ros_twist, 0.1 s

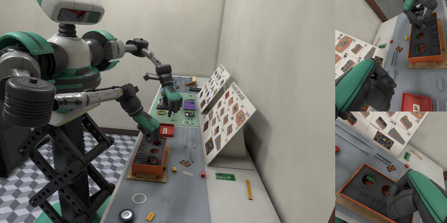R 393 -23 904, -14 9 -99, 96 25 -12, 0, tips 30 52 84, 17 53 126, 6 44 80, -10 40 75, -26 38 71. L 406 208 930, 0 0 -100, -76 65 0, 0, tips 21 -44 80, 17 -48 125, 6 -44 74, -10 -40 66, -22 -38 60. Base. Camera 704 -752 1347, -28 88 -37, 94 33 5

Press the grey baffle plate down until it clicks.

right_twist: {linear: {x: 0.000, y: 0.000, z: 0.000}, angular: {x: 0.00, y: 0.00, z: 0.00}}
right_gripper: {position: 0.000}
right_thumb: {thumb_x: 0.015, thumb_y: 0.023, thumb_z: -0.007}
right_index: {index_x: 0.000, index_y: -0.026, index_z: -0.001}
right_middle: {middle_x: -0.002, middle_y: 0.002, middle_z: -0.031}
right_ring: {ring_x: 0.000, ring_y: 0.000, ring_z: 0.000}
right_little: {little_x: 0.019, little_y: 0.004, little_z: 0.006}
left_twist: {linear: {x: 0.000, y: 0.000, z: 0.000}, angular: {x: 0.00, y: 0.00, z: 0.00}}
left_gripper: {position: 0.000}
left_thumb: {thumb_x: 0.000, thumb_y: 0.000, thumb_z: 0.000}
left_index: {index_x: 0.000, index_y: 0.000, index_z: 0.000}
left_middle: {middle_x: 0.000, middle_y: 0.000, middle_z: 0.000}
left_ring: {ring_x: 0.000, ring_y: 0.000, ring_z: 0.000}
left_little: {little_x: 0.000, little_y: 0.000, little_z: 0.000}
cmd_vel: {linear: {x: 0.000, y: 0.000}, angular: {z: 0.00}}
